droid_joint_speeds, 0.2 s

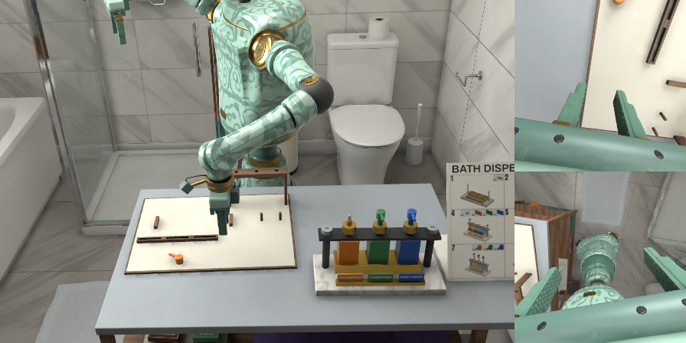R joints 133 27 -103 90 -96 118 -159, 443 -119 439, 0 0 -100, 0 -100 0, 110. L joints 30 93 -43 90 -112 87 -51, 345 591 136, -1 -2 -100, -40 -92 2, 38. Torso joints 385. Base. Camera 668 1741 1032, -29 -80 -53, -93 36 -3

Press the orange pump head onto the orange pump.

[0.00, 0.00, 0.00, 0.00, 0.00, 0.00, 0.00, 0.00, 0.40, -0.96, 0.21, -0.42, -1.10, 0.76, -0.97, 0.66, 0.000, 0.000, 0.000, 0.00]
